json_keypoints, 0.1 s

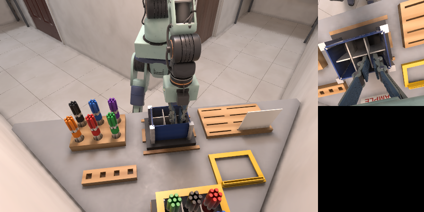R 469 126 108, 1 0 -100, -25 97 0, 13. Base. Camera 887 119 625, -68 -9 -73, -13 99 0
{"arm": {"points": [468.3, 125.8, 227.9, 473.3, 110.0, 107.9, 465.1, 141.9, 107.9]}, "base": [0.0, 0.0, 0.000]}

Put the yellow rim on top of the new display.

{"arm": {"points": [468.3, 126.3, 246.3, 473.4, 110.5, 126.3, 465.1, 142.4, 126.3]}, "base": [-0.1, 0.0, 0.000]}
